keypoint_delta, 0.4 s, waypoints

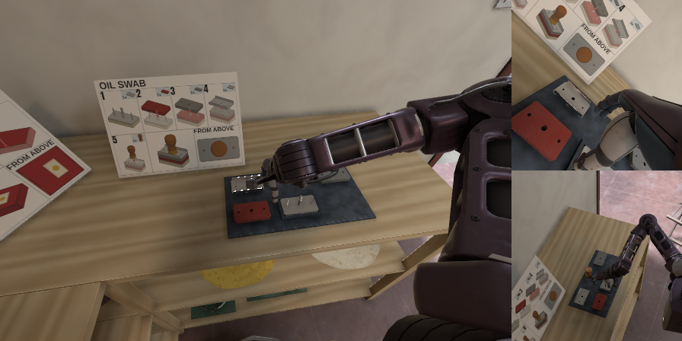R 37 429 354, 0 100 0, -20 1 98, 68, tips 13 0 105, 20 80 106, 5 80 105, -9 33 55, -18 32 50. Camera 542, 0 72 69, 100 0 0

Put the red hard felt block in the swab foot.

R449558485495501496502500506t500500500i500500500m500499500r500500500l500500500
